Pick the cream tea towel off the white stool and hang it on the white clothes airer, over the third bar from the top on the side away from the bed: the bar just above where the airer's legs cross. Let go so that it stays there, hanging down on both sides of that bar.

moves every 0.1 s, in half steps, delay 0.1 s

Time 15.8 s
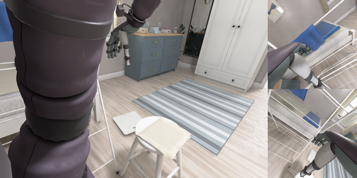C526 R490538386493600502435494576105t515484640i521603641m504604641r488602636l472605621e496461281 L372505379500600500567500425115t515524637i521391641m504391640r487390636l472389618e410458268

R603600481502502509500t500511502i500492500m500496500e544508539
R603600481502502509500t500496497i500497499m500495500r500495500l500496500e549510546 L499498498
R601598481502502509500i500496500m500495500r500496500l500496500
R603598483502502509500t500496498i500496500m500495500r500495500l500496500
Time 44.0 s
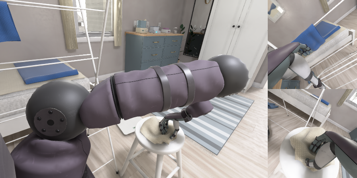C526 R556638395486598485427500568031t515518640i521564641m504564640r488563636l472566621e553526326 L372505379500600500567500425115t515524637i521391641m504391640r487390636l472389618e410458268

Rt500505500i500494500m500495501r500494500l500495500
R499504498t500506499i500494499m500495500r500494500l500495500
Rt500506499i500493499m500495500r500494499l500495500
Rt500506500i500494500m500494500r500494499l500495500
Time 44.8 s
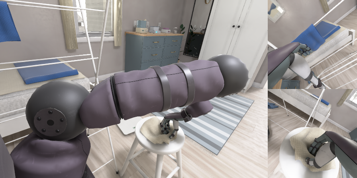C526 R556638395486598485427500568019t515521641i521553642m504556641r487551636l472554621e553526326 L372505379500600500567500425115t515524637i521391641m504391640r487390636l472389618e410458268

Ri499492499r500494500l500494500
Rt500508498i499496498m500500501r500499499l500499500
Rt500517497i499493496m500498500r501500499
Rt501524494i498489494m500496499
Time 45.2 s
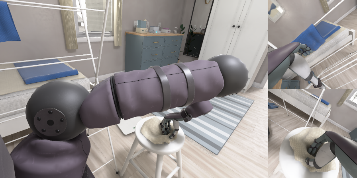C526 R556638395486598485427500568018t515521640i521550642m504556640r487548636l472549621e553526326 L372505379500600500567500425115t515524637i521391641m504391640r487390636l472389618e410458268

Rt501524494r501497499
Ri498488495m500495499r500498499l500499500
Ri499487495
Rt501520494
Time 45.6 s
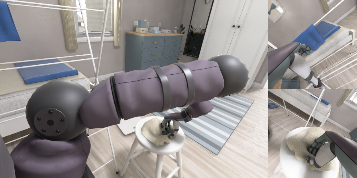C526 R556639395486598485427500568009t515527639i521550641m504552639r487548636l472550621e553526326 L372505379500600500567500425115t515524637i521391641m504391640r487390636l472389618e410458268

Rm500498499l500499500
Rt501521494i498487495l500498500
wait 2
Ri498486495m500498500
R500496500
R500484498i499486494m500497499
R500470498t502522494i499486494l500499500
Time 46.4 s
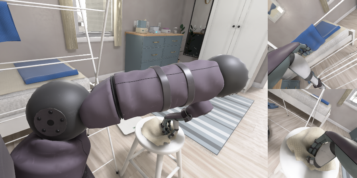C526 R556638395486598485427500568008t515527640i520549642m504551639r487548635l472547621e553526326 L372505379500600500567500425115t515524637i521391641m504391640r487390636l472389618e410458268

R499450498
R496434501500502500500m500497499
R495422503t501522493i498485493m500496499l500499500
R494418507500504500500
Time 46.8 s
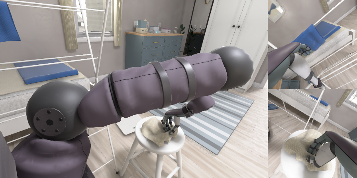C526 R556631395486598485427500569007t516528640i522549642m504551639r487548635l472546621e553521324 L372505379500600500567500425115t515524637i521391641m504391640r487390636l472389618e410458268

R492420506500504500500
R494430507500506500500l500499500
R495452503
hold
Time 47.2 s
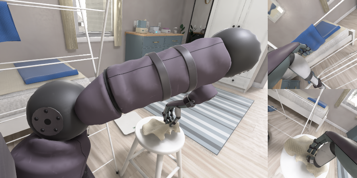C526 R555618396486598485429500571007t516528640i522549642m504551640r487548635l472545621e550512322 L372505379500600500567500425115t515524637i521391641m504391640r487390636l472389618e410458268

R498490500
hold
hold
hold
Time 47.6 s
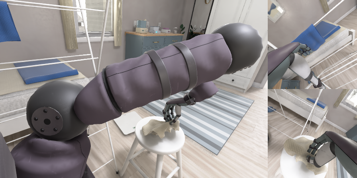C526 R555616396485598485430500571007t516528640i522549642m504551640r487548635l472545621e550510322 L372505379500600500567500425115t515524637i521391641m504391640r487390636l472389618e410458268

hold
hold
hold
hold
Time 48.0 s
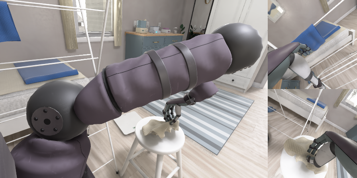C526 R555617396485598485430500571007t516528640i522549642m504551640r487548635l472545621e550510322 L372505379500600500567500425115t515524637i521391641m504391640r487390636l472389618e410458268

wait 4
R506472491e494482499
R516444483500502502500e489466487
R527412473501506502500e482448473
R533396467
R536392461503506503500
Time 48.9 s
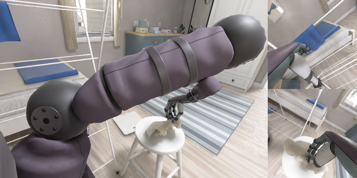C526 R557610394485598486430500572007t516528640i522549642m504551640r487548635l472545621e548505320 L372505379500600500567500425115t515524637i521391641m504391640r487390636l472389618e410458268

R539398458501506502500
R543422457501504502500
R543448459501502502500
R530494470
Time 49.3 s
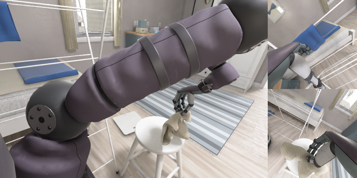C526 R563593388483598488433498574007t515528640i523549642m504551640r487548635l472545621e545497313 L372505379500600500567500425115t515524637i521391641m504391640r487390636l472389618e410458268

R513532489500500500500
R488556516498500500500
R466560539497500497500e510524537
R447556558e505520548
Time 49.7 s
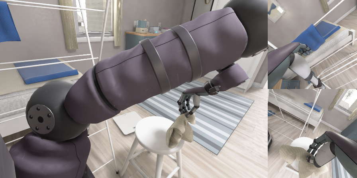C526 R567596385483598488433497574007t515528640i523549642m504551640r487548635l472545621e546500312 L372504379500600500567500425115t515524637i521391641m504391640r487390636l472389618e410458268

R436552571
R433552575499500498500
R434554573
R435558569
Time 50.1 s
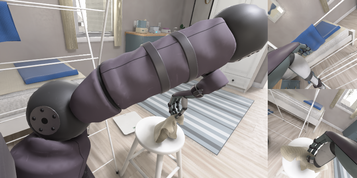C526 R558605395483598486433499574007t515528640i523549642m504551640r487548635l472545621e547503320 L372505379500600500567500425115t515524637i521391641m504391640r487390636l472389618e410458268

R439562566
R440568562
R443568560
R448566556e497544557
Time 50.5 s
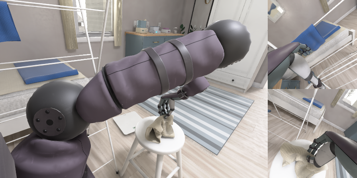C526 R548615407484598486433500574007t515528640i523549642m504551640r487548635l472545621e548510328 L372505379500600500567500425115t515524637i521391641m504391640r487390636l472389618e410458268

R453562553e495544554
R456560547
R459556542
R465550537
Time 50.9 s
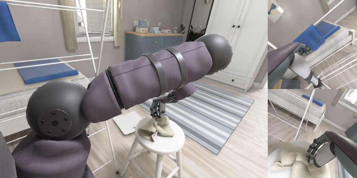C526 R539626416484598486433500574007t515528640i523549642m504551640r487548635l472545621e548517337 L372505379500600500567500425115t515524637i521391641m504391640r487390636l472389618e410458268

R470542532500500498500
R479528520
R489514510
hold
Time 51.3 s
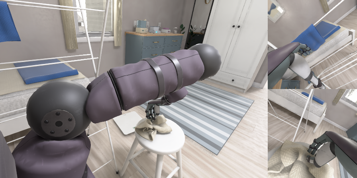C526 R534634421484598486433500574007t515528640i523549642m504551640r487548635l472545621e547523343 L372505379500600500567500425115t515524637i521391641m504391640r487390636l472389618e410458268

hold
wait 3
Rt501519494i497488494m500498498r500501500l500503500
Rt500507498i498501498m500506500r500509501l500510501
Rt500492500i499515499m500515501r500514500l499521501
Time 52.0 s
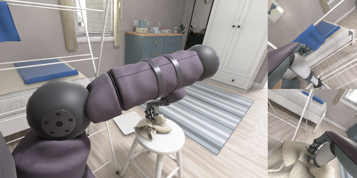C526 R534635422485598486433500574008t515528640i522549642m504551640r487548635l472547621e547523343 L372505379500600500567500425115t515524637i521391641m504391640r487390636l472389618e410458268

Rt500486500i499518499m500516501r500519500l500524500
Rt500484500i500518499m500513500r500514500
Rt500491500i500509500m500506500r500509500l501508499
Rt500498500i500503500
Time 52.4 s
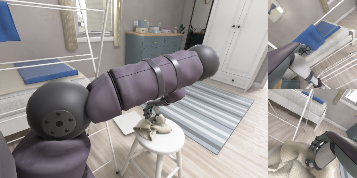C526 R534635422484598486433500574040t515514640i521569641m504569640r487568636l472572621e547524343 L372505379500600500567500425115t515524637i521391641m504391640r487390636l472389618e410458268

Ri500499500r500501500
R498490500
R498478500
R499462498
R497450495
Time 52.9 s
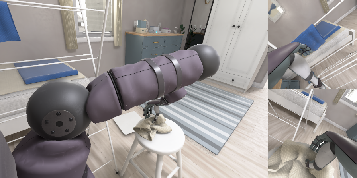C526 R534634422485598486433500574041t515514640i521570641m504570641r487570636l473572621e546523343 L372505379500600500567500425115t515524637i521391641m504391640r487390636l472389618e410458268

R497440485
R497434470
R499434461
R500440457
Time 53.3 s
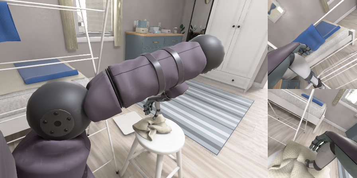C526 R534625420485598486433500574041t515514640i521570641m504570641r487570636l473572621e546516340 L372505379500600500567500425115t515524637i521391641m504391640r487390636l472389618e410458268

R498454467
R499472479
hold
hold
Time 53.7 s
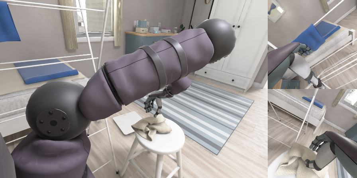C526 R533617414485598486433500574041t515514640i521570641m504570641r487570636l473572621e545508334 L372505379500600500567500425115t515524637i521391641m504391640r487390636l472389618e410458268

hold
R495504485511500507500t500501500r500499500e511508478
R492510471522500511500l500499500
R489516458533502518500t501505499i500497499m500498499r500499500
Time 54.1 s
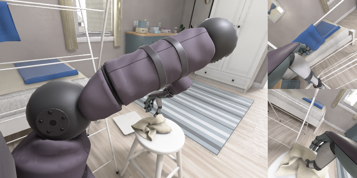C526 R533617413483598488433497574040t515515640i521570641m504570641r487570636l473572621e546508333 L372505379500600500567500425115t515524637i521391641m504391640r487390636l472389618e410458268

R486518454539502519500t500501500i500499500m501500500r500499500l500498500
R485524451540504522500t500505500i500497500m500498500
R482528453542504522500t500499500i500501500m500501500
R479536456542504524500t500505500i500498500m500498500
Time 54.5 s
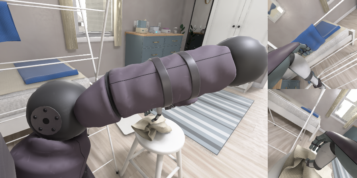C526 R530621407472596509435475572035t515518639i521567640m504569640r487569636l473571621e552515318 L372505379500600500567500425115t515524637i521391641m504391640r487390636l472389618e410458268

R477542458542504524500t500498500i500500501m500499500
R476544462538504521500e513622411
R479540468535504518500e501600433
R484526480523504514500i500500499
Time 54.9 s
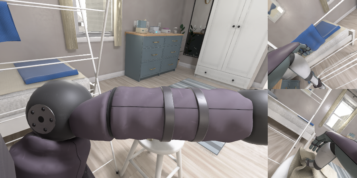C526 R526627401461587530442451565035t515517639i521567641m504568640r487568636l473571621e557535300 L372505379500600500567500425115t515524637i521391641m504391640r487390636l472389618e410458268

R492514490
hold
hold
hold
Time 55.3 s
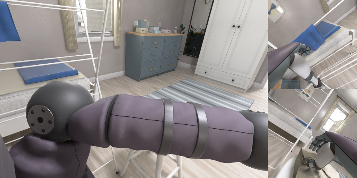C526 R525630400458582538445443562036t515517639i521567640m504568640r487568636l473571621e556543295 L372504379500600500567500425115t515524637i521391641m504391640r487390636l472389618e410458268

R490496506489498493500t500498500i500502500m500502500r500502500l500502500
R483492512479494485500t500495500i500505500m500504500r500504500l500505500
R472488522470492479500
R469488526463492475500t500494500i500505500m500505500r500505500l500505500
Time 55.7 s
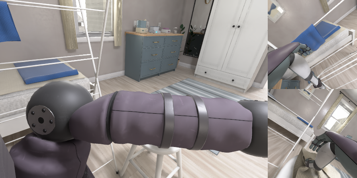C526 R523629401461586531442450564042t515514639i521571640m504570640r487571636l473574621e557539298 L372504379500600500567500425115t515524637i521391641m504391640r487390636l472389618e410458268

R465490529461492472500
R464490531460492470500
R464498531460492470500
R464506531460492468500
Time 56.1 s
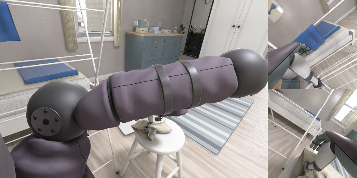C526 R518629405473596509433475570050t515509639i521574640m504574640r487575636l473577621e554521316 L372505379500600500567500425115t515524637i521391641m504391640r487390636l472389618e410458268

R464514531460494468500
R465516529462494469500
R467516527466496471500
R472514524469496474500
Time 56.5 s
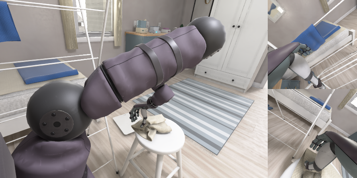C526 R513632408490599486428502570050t515509639i521574640m504574640r487575636l473577621e543507340 L372505379500600500567500425115t515524637i521391641m504391640r487390636l472389618e410458268

R481508518480496481500
hold
hold
hold
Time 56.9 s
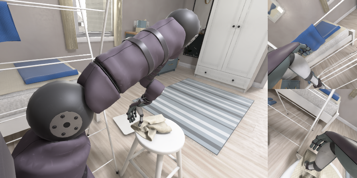C526 R511633410500597475428517567050t515509639i521574640m504574640r487575636l473577621e532503353 L372505379500600500567500425115t515524637i521391641m504391640r487390636l472389618e410458268

hold
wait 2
Rt500504500i500496500m500496500r500496500l500496500
R498502501
R495504503e505510503
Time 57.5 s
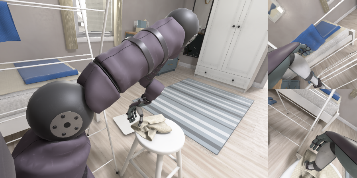C526 R511633411501597475428518567046t515511639i521572640m504572640r487573636l473575621e532503354 L372505379500600500567500425115t515524637i521391641m504391640r487390636l472389618e410458268

R493508504m500499500r500495500l500495500e508514502
R495508503t501507499i500496499m500498499r500495500e510514500
R496510501t500499500i500499500m500499500e508514502
R498510500t500499500i500501500m500500501r500503500l500503500e505512503
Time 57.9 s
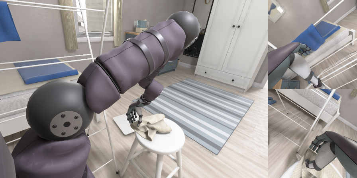C526 R510635411501597475428518567038t515516639i521569640m504570640r487567636l473570621e533504354 L372505379500600500567500425115t515524637i521391641m504391640r487390636l472389618e410458268

R500510500i500502501m500501501e503512503
R500510500e503512503
R500510498
R500510498
